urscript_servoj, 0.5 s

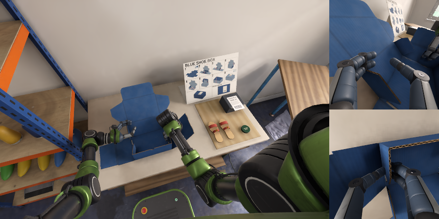R joints -13 1 93 -28 -102 -79, 454 -155 57, -1 20 -98, 3 98 20, 0, tips 0 -3 141, 12 10 146, -12 10 146. L joints 7 18 48 74 -102 -15, 572 51 103, 48 -84 -25, -86 -51 6, 30, tips 0 21 143, 12 -25 145, -12 -26 146. Torso joints 713. Base. Head -16 56. Camera 100 -18 927, 54 -16 -83, -28 -96 0
servoj([-0.2356, 0.0174, 1.6306, -0.4896, -1.7757, -1.3843]) # right
rq_move(255) # right
set_thumb([0.000, -0.003, 0.141]) # right
set_index([0.012, 0.010, 0.146]) # right
set_middle([-0.012, 0.010, 0.146]) # right
servoj([0.1182, 0.3151, 0.8322, 1.2978, -1.7812, -0.2597]) # left
rq_move(195) # left
set_thumb([0.000, 0.021, 0.143]) # left
set_index([0.012, -0.025, 0.145]) # left
set_middle([-0.012, -0.026, 0.146]) # left
set_torso([0.713])
set_base([0.000, 0.000, 0.0000])
set_head([-0.2807, 0.9770])

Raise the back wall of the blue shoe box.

servoj([-0.2376, 0.0166, 1.6057, -0.4882, -1.7640, -1.3750]) # right
set_thumb([0.000, 0.013, 0.132]) # right
set_index([0.012, -0.011, 0.137]) # right
set_middle([-0.012, -0.010, 0.136]) # right
servoj([0.1353, 0.2330, 0.9493, 1.2375, -1.9015, -0.3898]) # left
rq_move(171) # left
set_thumb([0.000, 0.030, 0.145]) # left
set_index([0.012, -0.029, 0.147]) # left
set_middle([-0.012, -0.029, 0.147]) # left
set_head([-0.2790, 0.9776])
